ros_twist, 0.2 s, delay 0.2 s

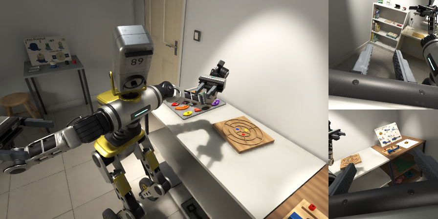R 162 -398 451, 73 68 -7, 68 -73 3, 110. L 313 168 422, 13 -99 -10, -99 -13 -5, 40. Base. Camera 639 -448 786, -55 63 -55, 74 67 3

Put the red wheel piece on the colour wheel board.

right_twist: {linear: {x: 0.000, y: 0.000, z: 0.000}, angular: {x: 0.00, y: 0.00, z: 0.00}}
right_gripper: {position: 0.110}
left_twist: {linear: {x: -0.067, y: 0.245, z: -0.077}, angular: {x: 0.13, y: 0.02, z: 0.25}}
left_gripper: {position: 0.040}
cmd_vel: {linear: {x: 0.000, y: 0.000}, angular: {z: 0.00}}
